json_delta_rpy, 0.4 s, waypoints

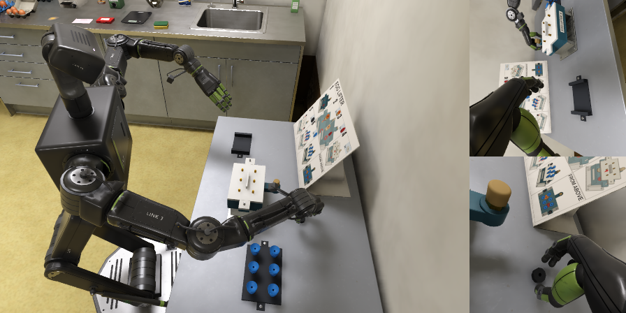R 665 -166 37, 0 0 -100, 72 69 0, 39, tips 15 20 124, 24 73 125, 6 74 125, -10 40 66, -21 39 60. L 431 328 200, 50 18 -85, -33 94 0, 96, tips 15 25 115, 21 -119 116, 4 -119 117, -13 -120 113, -28 -115 94. Base. Camera 329 -750 938, 11 70 -70, 99 -15 1

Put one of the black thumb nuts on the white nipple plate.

{"right": {"position": {"x": -0.1, "y": -0.2, "z": -19.8}, "grip": 0.24, "thumb": {"thumb_x": 0.1, "thumb_y": 6.8, "thumb_z": 0.0}, "index": {"index_x": 0.0, "index_y": -10.2, "index_z": 0.0}, "middle": {"middle_x": 0.0, "middle_y": -8.6, "middle_z": 0.0}, "ring": {"ring_x": -0.4, "ring_y": 0.0, "ring_z": 0.0}, "little": {"little_x": 0.3, "little_y": 0.0, "little_z": 0.1}}, "left": {"position": {"x": 0.0, "y": 0.1, "z": -0.1}, "thumb": {"thumb_x": -0.1, "thumb_y": 0.0, "thumb_z": 0.0}, "index": {"index_x": -0.1, "index_y": -0.2, "index_z": -0.8}, "middle": {"middle_x": 0.0, "middle_y": 0.0, "middle_z": -0.1}, "ring": {"ring_x": 0.1, "ring_y": -0.8, "ring_z": -0.4}, "little": {"little_x": -0.3, "little_y": -1.2, "little_z": -1.2}}, "base": {"forward": 0.0, "left": 0.1, "turn_left": 0.0}}
